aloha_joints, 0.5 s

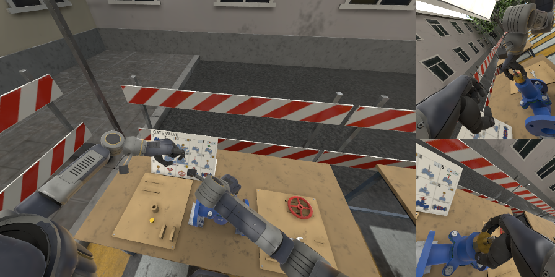R joints -4 28 -58 92 -15 -106 83, 430 2 1019, 0 0 -100, 87 -49 0, 47, tips 15 15 124, 24 76 126, 6 77 126, -10 43 56, -22 42 51. L joints 75 60 -88 87 120 -60 -74, 479 202 1122, 17 -42 -89, -33 83 -45, 13, tips 18 -27 107, 17 -67 107, 6 -43 74, -10 -40 66, -22 -39 59. Torso joints 775. Base. Camera 114 16 1640, 70 12 -70, 17 -99 0
[1.307, 1.052, -1.544, 1.523, 2.094, -1.052, -1.291, 0.14, 0.018, -0.027, 0.107, 0.017, -0.067, 0.107, 0.006, -0.043, 0.074, -0.010, -0.040, 0.066, -0.022, -0.039, 0.059, -0.066, 0.482, -1.006, 1.608, -0.254, -1.843, 1.457, 0.49, 0.015, 0.015, 0.124, 0.024, 0.076, 0.126, 0.006, 0.077, 0.126, -0.010, 0.043, 0.056, -0.022, 0.042, 0.051, 0.775, 0.000, 0.000, 0.000]

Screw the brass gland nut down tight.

[1.304, 1.052, -1.542, 1.518, 2.095, -1.053, -1.293, 0.14, 0.018, -0.027, 0.107, 0.017, -0.067, 0.107, 0.006, -0.043, 0.074, -0.010, -0.040, 0.065, -0.022, -0.039, 0.059, 0.539, 0.338, -1.257, 1.815, 0.152, -1.290, 0.303, 0.59, 0.015, 0.011, 0.124, 0.024, 0.083, 0.125, 0.006, 0.083, 0.126, -0.010, 0.041, 0.062, -0.021, 0.040, 0.056, 0.775, 0.000, 0.000, 0.000]
